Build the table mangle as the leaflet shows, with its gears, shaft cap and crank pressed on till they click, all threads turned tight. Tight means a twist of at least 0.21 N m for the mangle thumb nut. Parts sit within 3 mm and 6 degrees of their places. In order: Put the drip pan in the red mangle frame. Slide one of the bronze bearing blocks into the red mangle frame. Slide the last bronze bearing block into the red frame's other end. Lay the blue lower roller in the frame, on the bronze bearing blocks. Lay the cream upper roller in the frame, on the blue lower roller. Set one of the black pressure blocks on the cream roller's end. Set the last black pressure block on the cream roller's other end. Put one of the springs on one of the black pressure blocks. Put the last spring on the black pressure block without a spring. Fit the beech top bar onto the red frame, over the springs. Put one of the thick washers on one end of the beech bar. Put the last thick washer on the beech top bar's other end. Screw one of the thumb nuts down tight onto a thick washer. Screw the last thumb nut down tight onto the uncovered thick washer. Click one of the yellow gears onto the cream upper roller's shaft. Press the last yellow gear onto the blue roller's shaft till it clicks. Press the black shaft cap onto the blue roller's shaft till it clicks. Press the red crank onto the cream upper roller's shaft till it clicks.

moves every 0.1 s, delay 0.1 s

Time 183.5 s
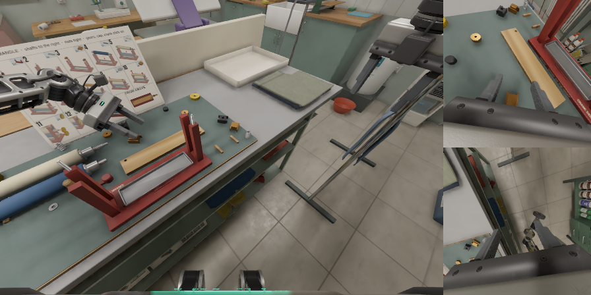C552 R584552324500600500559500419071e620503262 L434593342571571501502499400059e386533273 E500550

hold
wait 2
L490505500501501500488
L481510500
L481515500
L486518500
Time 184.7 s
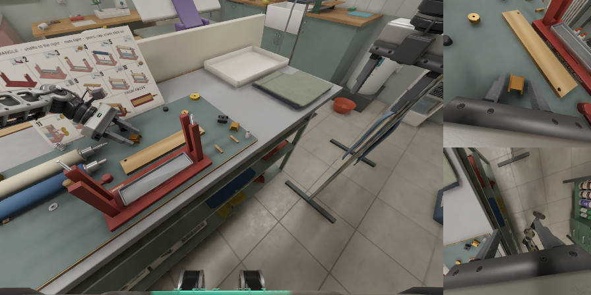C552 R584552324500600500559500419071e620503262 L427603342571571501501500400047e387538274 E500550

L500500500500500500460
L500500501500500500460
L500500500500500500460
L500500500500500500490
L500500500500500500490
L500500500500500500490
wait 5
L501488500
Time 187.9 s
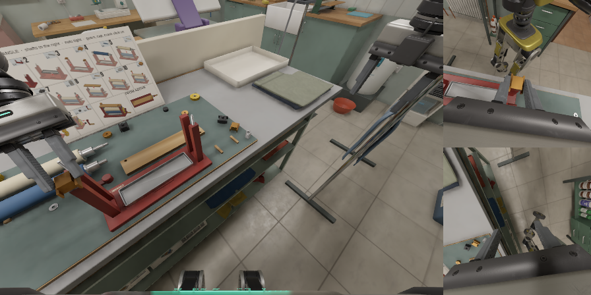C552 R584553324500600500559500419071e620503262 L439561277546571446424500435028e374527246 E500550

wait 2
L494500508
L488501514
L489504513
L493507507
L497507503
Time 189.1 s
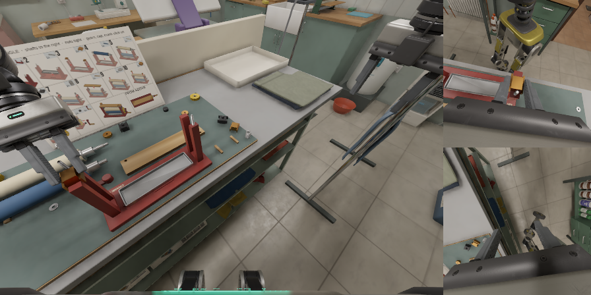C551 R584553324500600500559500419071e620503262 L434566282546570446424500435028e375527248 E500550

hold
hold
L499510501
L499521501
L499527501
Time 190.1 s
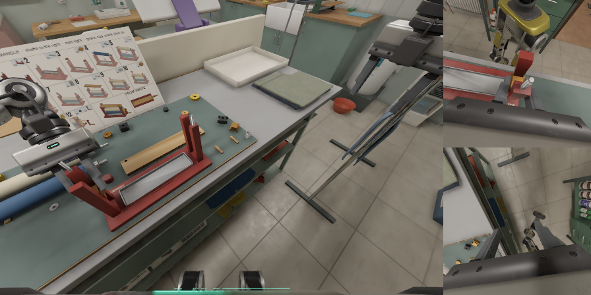C551 R584553324500600500559500419071e620503262 L434585282546570446424500435028e375531250 E500550

L499527501e502504507
L499524501
L499522500
L499513501
hold
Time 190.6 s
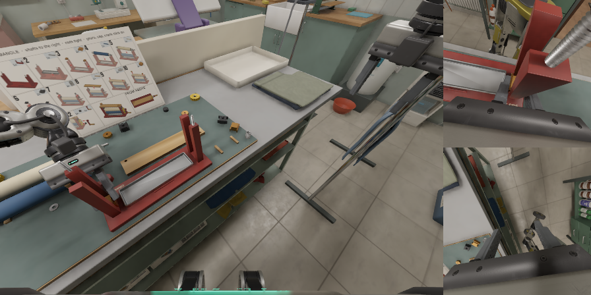C552 R584553324500600500559500419071e620503262 L434598282547570446424500435028e376532253 E500550

hold
hold
R488508508503498499488 L500501501500500501515
R475516516506495498500 L499500502
R464522523509492497500 L495491506
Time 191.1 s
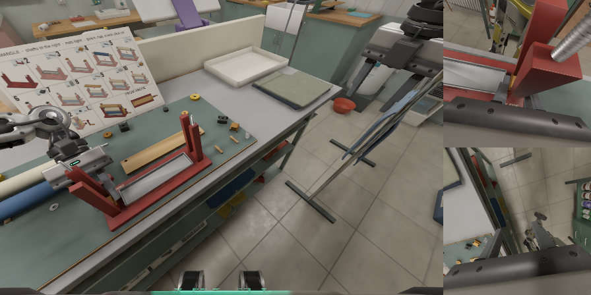C551 R580555326501600503560502420059e620503263 L434598282547570446424500435043e376533254 E500550

R459525526511489496500 L491480511
R457526527513487494500 L489475513
R456526529515487493500 L488474514501500500500
R456526529516486492500 L488473517505504498500
R456526528516486492500e464497531 L490473518509511495500
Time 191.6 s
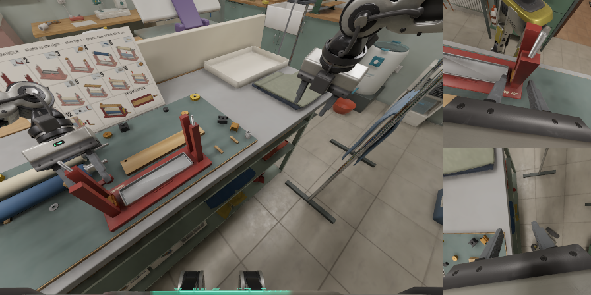C552 R558569340508596526577511437059e608501278 L429587289546571447424501435043e376531253 E500550

R456526528515486491500 L493477518515519491500
R456525529515486489500 L495482517521525489500
R457525529515487489500 L496486515523529489500
R457525528514488489500e456525530 L497487513522530489500e502493502
R457525528513489489500 L497488513521531490500
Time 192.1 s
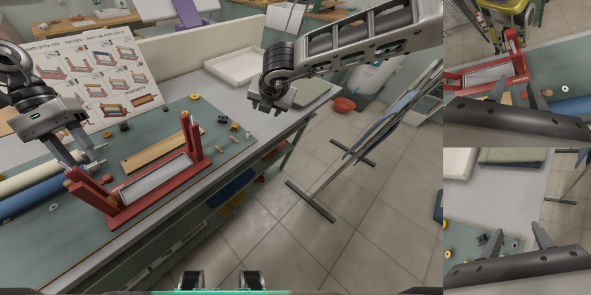C552 R532584357516581556593508463059e581506298 L425575298538582456407534484043e377527256 E500550

R459524526511491490500 L497488513521532491500
R465519521509494492500 L497489512520532492500
R474514516506496495500 L497489512519533493500
R487507509504498498500 L497489512518534494500
R496501504502499499500 L497489512518534495500
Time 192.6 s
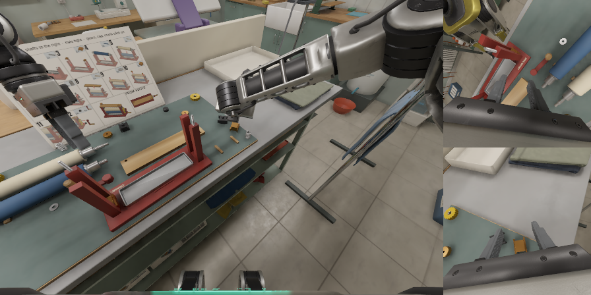C552 R516594366518571568597500474059e562516304 L423569305526591469425540553043e378525257 E500550

R500499501 L497489512517535496500
L497489512516536497500e503493505
L497488513514536498500
L497488513514536499500
L497488513513537500500
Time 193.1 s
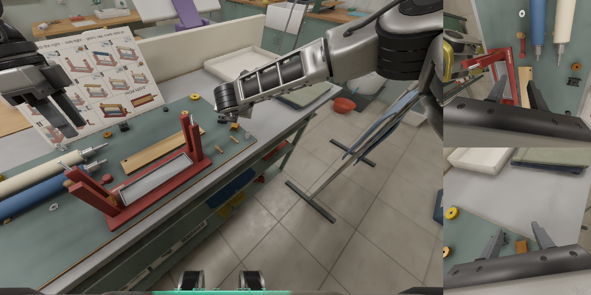C552 R516594366518570569597500474059e561516304 L421563312514598483479520596043e379523259 E500550

L497487513512537501500
L496486514511537503500
L496485515510537504500
L497484515508533504500e505491507
L497486513506527504500
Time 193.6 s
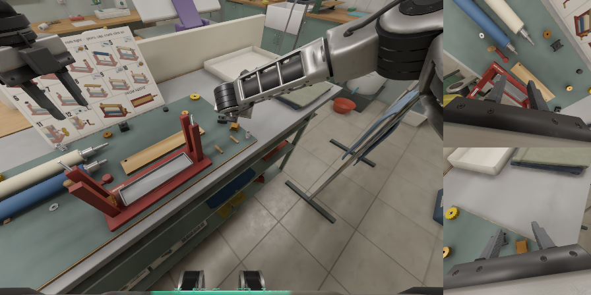C552 R516593366518570569597500474059e561516304 L420556319503600496539502592043e381521262 E500550

L498492508504516502500
hold
hold
hold
R500500500500500500488
hold
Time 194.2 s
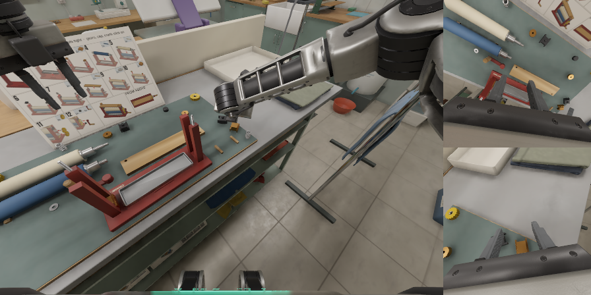C552 R516593367518570569597500474059e561516304 L419553322500600500556500583043e382519263 E500550

hold
hold
R500501498
R497505491500501500500
R495510484
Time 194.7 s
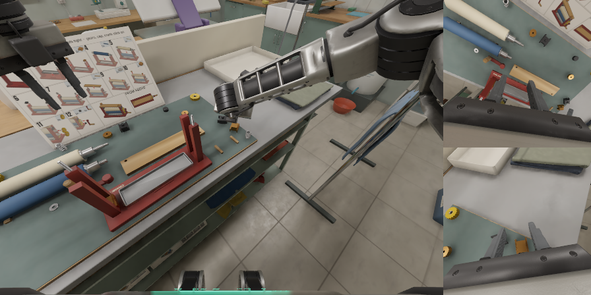C552 R515594366518570569597500474047e561516304 L419553322500600500556500583043e382519263 E500550

R495515483499501500500
R496518487
R498518493
R499515498
R500509500
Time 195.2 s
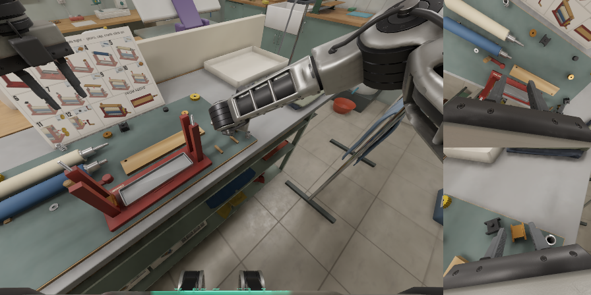C552 R514602359519571568596500473047e559520305 L419553322500600500556500583043e382519263 E500550

hold
hold
R500500499500500500460
R500500500500500500460
R500500500500500500471
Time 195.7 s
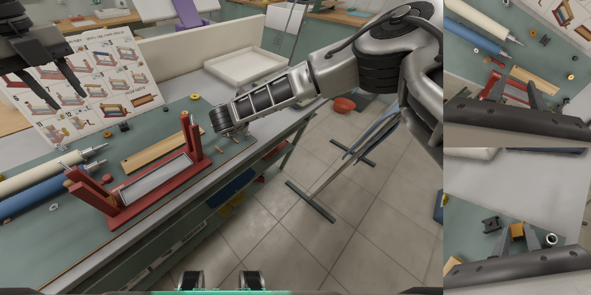C552 R514604359519571568596500473029e558521305 L419553322500600500556500583043e382519263 E500550

hold
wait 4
R499486500
R497472498500499500500
R488459494497491500500
R478454489494480500500
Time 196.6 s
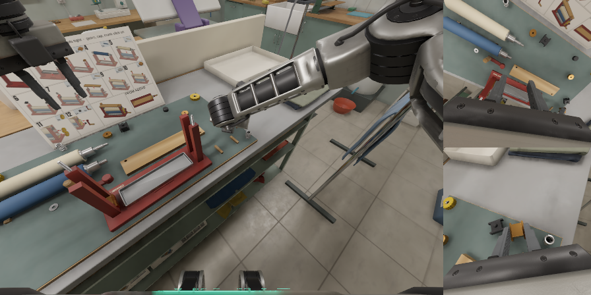C552 R512596358518572568597500475028e559518305 L419553322500600500556500583043e382519263 E500550

R470451485494471501500
R467453483495464501500
R465455480498461501500e524475486
R464457475502462502500e521478486
R464460467505465503500e517482487
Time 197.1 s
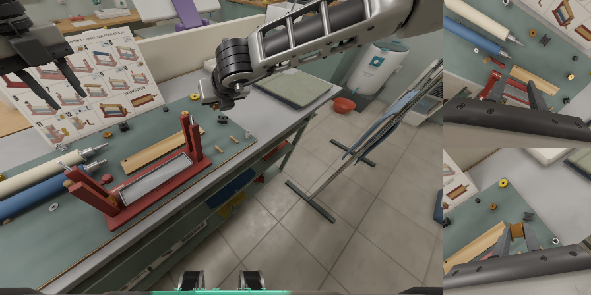C552 R495570349477576560594500535028e571501299 L419553322500600500556500583043e382519263 E500550

R464464460507470504500e511484489
R466471454505482503500
R471478452 L500500500
R477486460500499500500
R484491472
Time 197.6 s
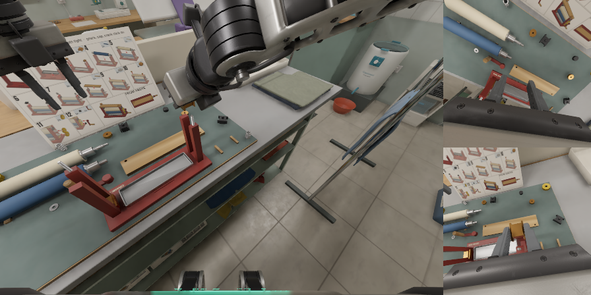C552 R478555326454571554576500565028e573492293 L419553322500600500556500583043e382519263 E500550

R493495486
hold
hold
hold
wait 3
R508504506
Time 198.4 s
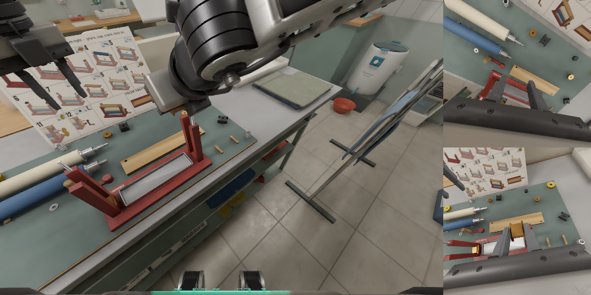C552 R476553320454571553576500566028e569489292 L419553322500600500556500583043e382519263 E500550

R515509512
R513515511
R506518505
R502519501e497508505
R500518500
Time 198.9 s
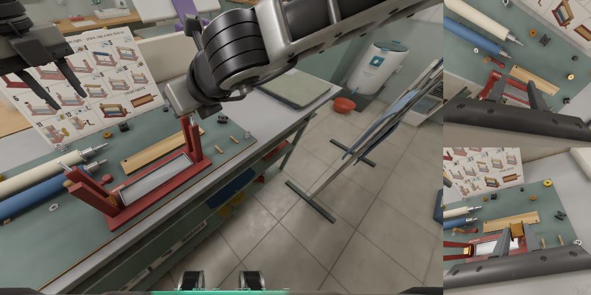C552 R480559324453571553576500566028e573493294 L419553322500600500556500583043e382519263 E500550

R500514500
R500509500
R501508499
R500507499
R500504500
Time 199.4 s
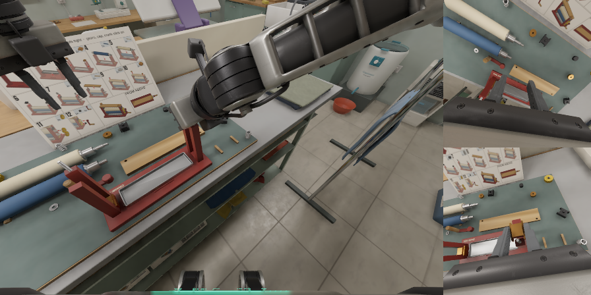C552 R480566324454571553576500566028e571497297 L419553322500600500556500583043e382519263 E500550

hold
hold
hold
R500511500
R500522500
R500527500
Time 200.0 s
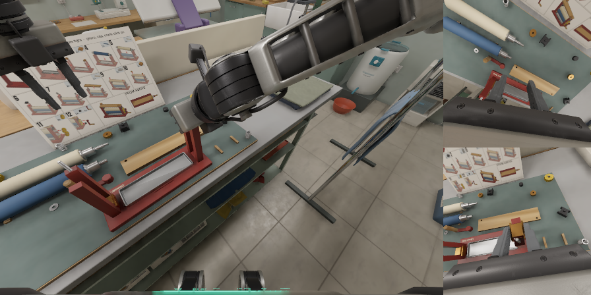C551 R480569324454571553576500565028e571499298 L419553322500600500556500583043e382519264 E500550

R500527500
R500527499
R500527499
R500528500
R500528500e496521506
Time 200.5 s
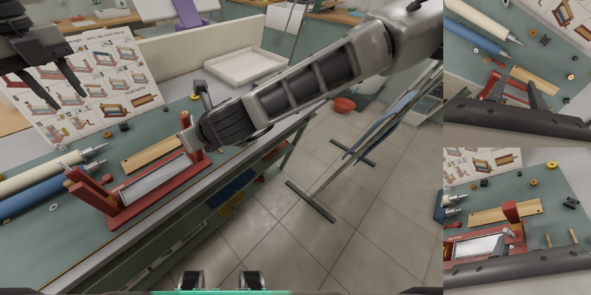C552 R480585324454571553576500566028e568513303 L419553322500600500556500583043e382519263 E500550

R500526500e496520505
R501524500e497518504
R500525500
R500513500
R500506500
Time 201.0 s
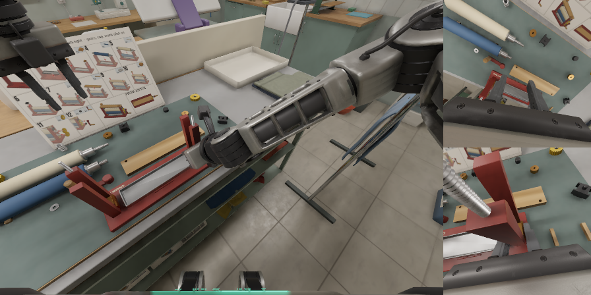C552 R480597324453570554575500566028e567521305 L419553322500600500556500583043e382519263 E500550

hold
hold
R500501500500500499515 L495504496501487501530
R500499500 L489508491502474501500
R503491495 L486509489502466501500
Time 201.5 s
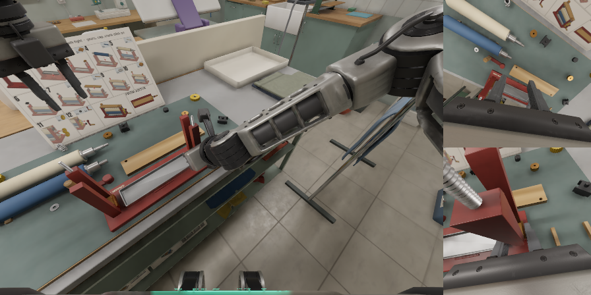C552 R480599324454570554576500565043e567522305 L418554320499600501545499589072e380520260 E500550

R507482490 L487509489503463501500
R511477488 L489508490503463501500
R513476488 L489507491503463500500
R518475488498501501500 L489507491504462500500
R526474490496504501500 L489508491504462500500
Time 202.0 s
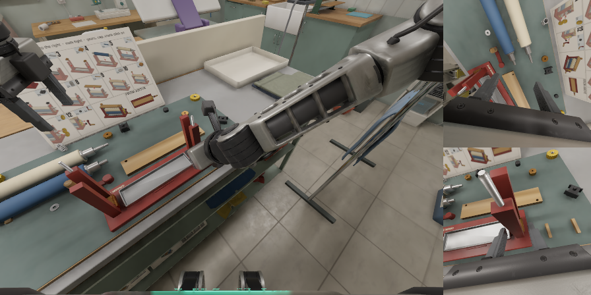C552 R485590320454570554576500566043e572515303 L412558315496600505485495599073e377523254 E500550

R540476496490509502500 L490507492504462499500
R551481502484515504500e550476470 L491506492504462499500
R557483505481520504500 L491506492505463499500
R558483504479523504500 L491506492505463499500
R557483504478525504500 L491506493505463498500
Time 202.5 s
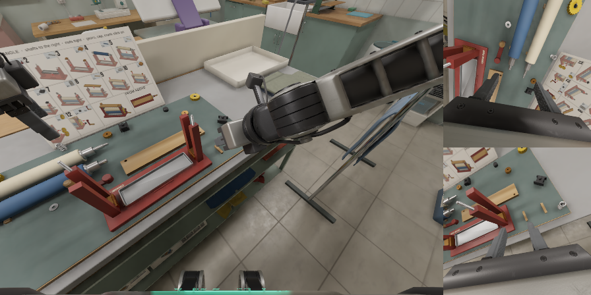C552 R507577318461579547587516547043e594502290 L406562311493599509424488564073e374526246 E500550

R557483505478528503500 L491507493505463498500
R557484505478530501500 L491507493506462497500
R556484504478530500500e522500473 L491506493506462497500
R556483503480531499500e517499476 L491506492506463497500
R557482503482531498500e515505481 L491506493507463497500
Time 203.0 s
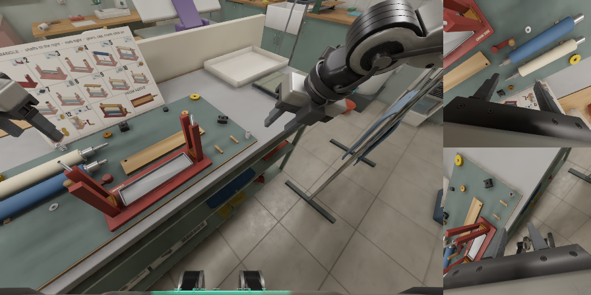C552 R541567321478594526595527483043e615501269 L401566306489598513401490491073e373529237 E500550

R558483503483531496500e513508485 L491506493507463496500
R559483504484531495500 L491506493507463496500
R558482505486529494500 L490506492507463495500
R556482504489526493500e505505495 L490506492508464495500
R548485503492520494500 L491507492508464495500e500505484
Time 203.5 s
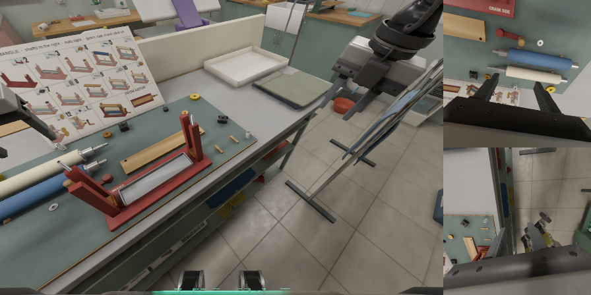C552 R571557323494600507571509430043e620504263 L396569302485597518430503429073e373531228 E500550

R536489503494513496500e502503498 L491507492508463495500e501508486
R520494502497507497500e500498499 L490507492508463494500
L489506492509464494500
L489508491509464494500
L489507491509464493500
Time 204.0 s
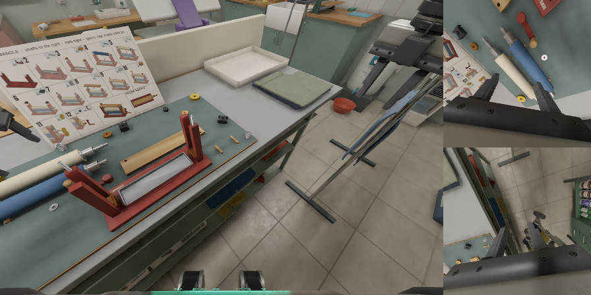C552 R584553324500600500559501419043e621504262 L390573298482596522491521403073e373534219 E500550

L488508490509464493500
L488508490509465493500e504507482
L488509490509468493500e505509481
L489508491508474494500e505507482
L493505494504485497500e503504490
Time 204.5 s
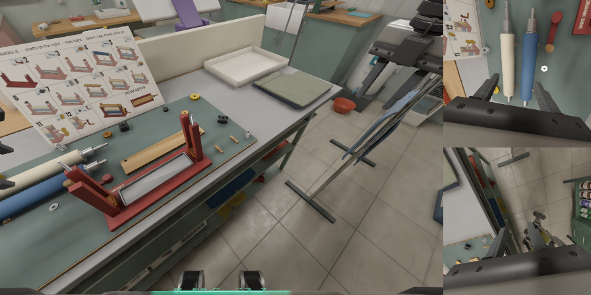C552 R584553324500600500559500419043e621504262 L385577293479594526549533419073e375537211 E500550

L498501498501495499500
hold
hold
hold
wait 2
L500500500500500500488
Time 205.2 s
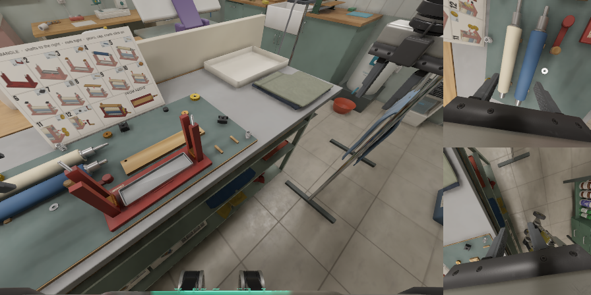C552 R584553324500600500559500419043e621504262 L383578291478594526560534428073e376538208 E500550

hold
hold
hold
L500506500
L499517499
L498526498
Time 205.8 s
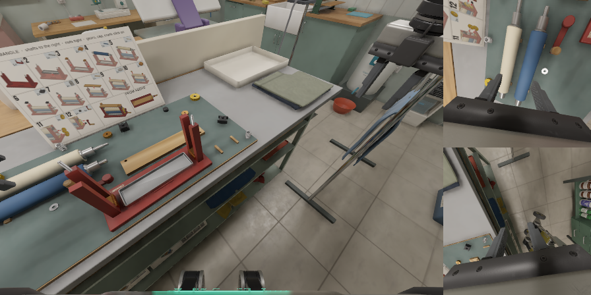C552 R584553324500600500559500419043e621504262 L383580291478594526560534428061e376538208 E500550

L498529498
L499529499
L499527499
L499524499
L500522500e499501501
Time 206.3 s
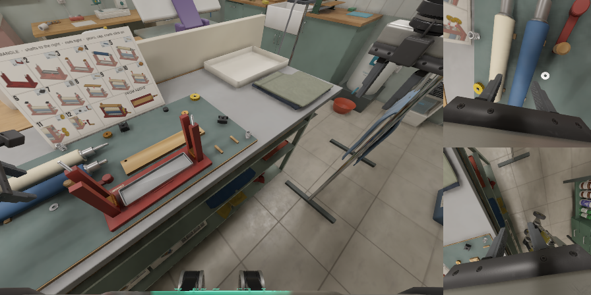C552 R584553324500600500559500419043e621504262 L382594291478594526560534428061e377537206 E500550

L500520500e499501501
L500517500e499500502
L500511500e499499501
hold
L500503500500500500460
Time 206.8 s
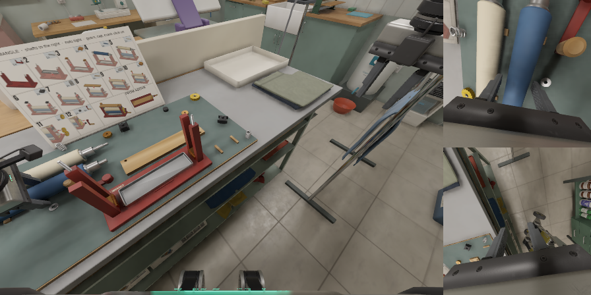C551 R584553324500600501559500419043e621504262 L382603291478594526560534428061e376537208 E500550

L500503500500500500460
L500502501500500500460
L500501500500500500490
L500501500500500500490
L500501500500500500490
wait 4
L500489500
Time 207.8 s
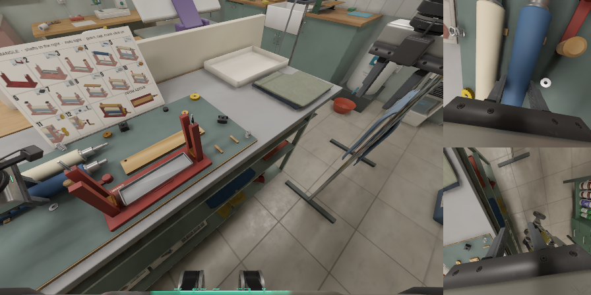C551 R584553324500600500559500419043e621504262 L382603291478594526560534428043e376536208 E500550

L502477501
L509463505
L519455507
R501500500 L532455513
L541459517500502500500
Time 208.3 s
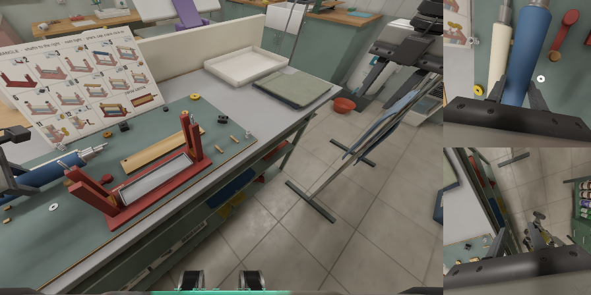C552 R584552324500600500559500419043e621504262 L388588292478594526561534428043e376536209 E500550

L542463517497510501500
L539467515493520502500
L533472512491528503500
L528476509489533502500
L525479507489535501500
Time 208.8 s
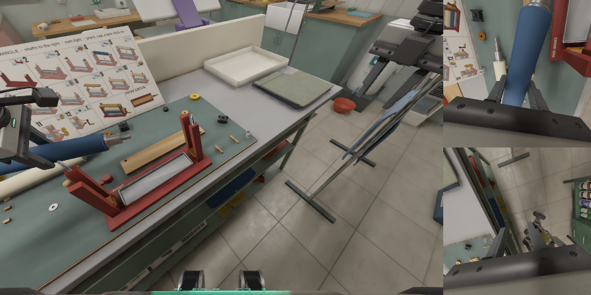C552 R584552324500600500559500419043e621504262 L407572300483596520532525409043e373531231 E500550

L523481507490535501500
L521482507491535501500e505486524
L520482506491536500500
L520482505491536498500
L520484505492536498500
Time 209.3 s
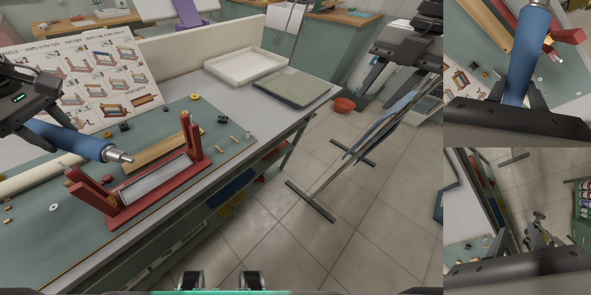C552 R584553324500600500559500419043e621504262 L420563304494600508460505409043e375523248 E500550

L519484505493536497500
L520484505493536496500
L520485506494535495500e509491520
L520486506495535494500e509490518
L521487506496536493500e510491518
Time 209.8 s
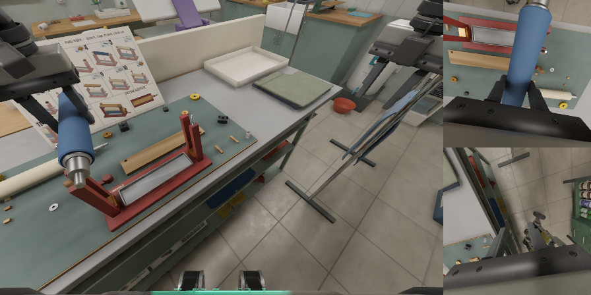C552 R584553324500600500559500419043e621504262 L430556307503600497414501449043e379519257 E500550

L522488506497536493500e511493519
L523490507497536492500e512495520
L524491508497536491500
L525494509498535490500
L526497509499535489500
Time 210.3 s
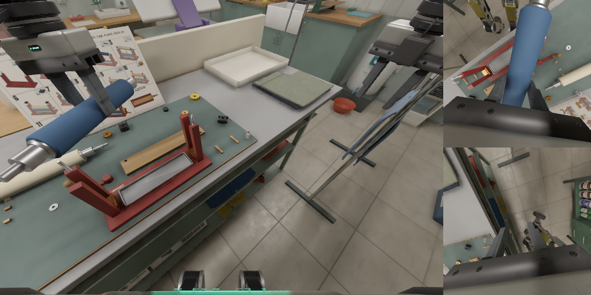C552 R584553324500600500559500419043e621504262 L442552311512598485402514515043e385516269 E500550

L527500510500535488500
L528503511500534487500
L526507510501528489500
L521508508501522491500
L512504504500512495500
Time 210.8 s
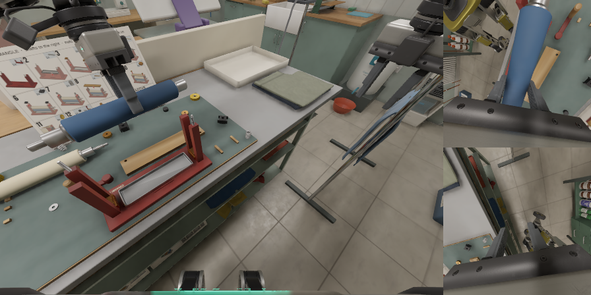C552 R584553324500600500559500419043e621504262 L456555317521595476433532567043e394519280 E500550

L504499501500504498500
L500497500
hold
hold
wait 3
L500499487e493498493
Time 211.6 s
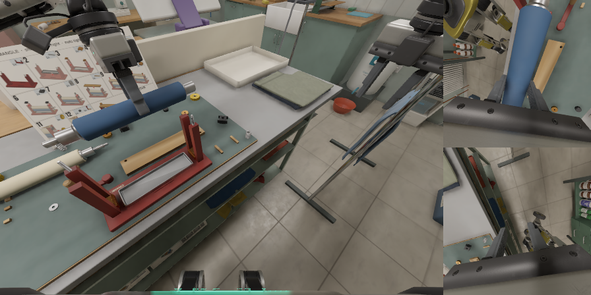C552 R584553324500600500559500419043e621504262 L458556318522594474439534571043e396521283 E500550

L499500475e487499487
L498501469e486500485
L499503470499499500500e487503486
L499509478e490504489
L500514488
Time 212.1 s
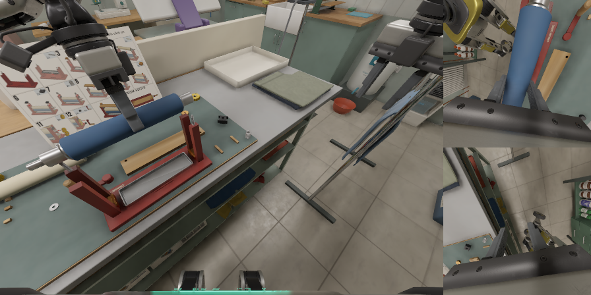C552 R584553324500600500558500419043e621504262 L458558306523594475438534571043e390521277 E500550

L500516495
L500516499
L499511500
L500507500
L500505500
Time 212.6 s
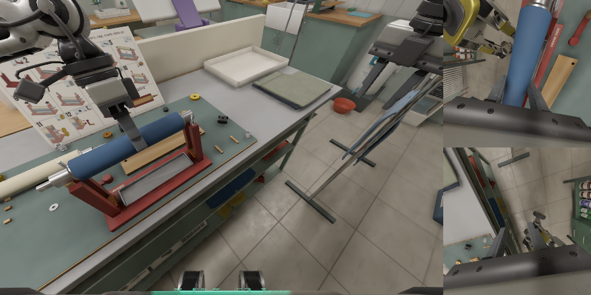C552 R584553324500600500559500419043e621504262 L458567303523594474438534571043e388525274 E500550

L500505500
L500503500
hold
L500500500
hold
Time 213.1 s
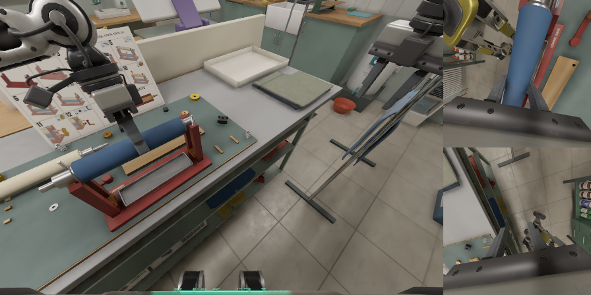C552 R584553324500600500559500419043e621504262 L458569303522594473438535570043e388526275 E500550

L500501500
L500510500
L500520500
L499527500
L499532500
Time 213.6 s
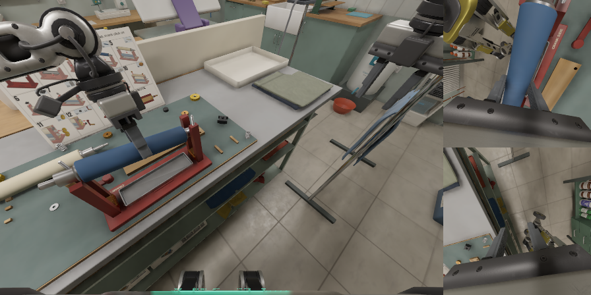C551 R584553324500600501559500419043e621504262 L458574303522594473434535567043e388527275 E500550

L500533501
L499530499
L498526498e499508499
L498525498e500506500
L498520499
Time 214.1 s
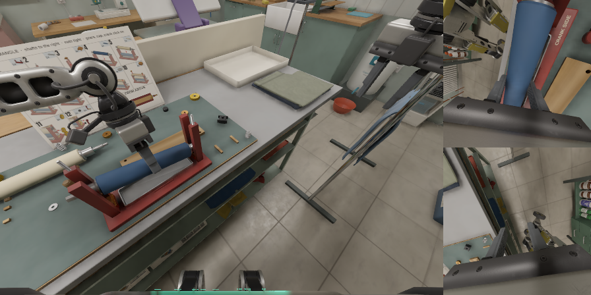C552 R584552324500600500558500419043e621504262 L458589303524594475437534570043e387532274 E500550

L497513498
L497507497
hold
hold
L498499498
L499495499
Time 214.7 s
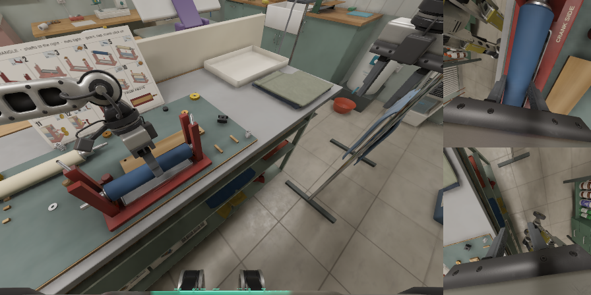C552 R584552324500600500559500419043e620504262 L459593303524594476438534571043e387534274 E500550

L500496499
L500499499
L499502499
L499503500
L499502499
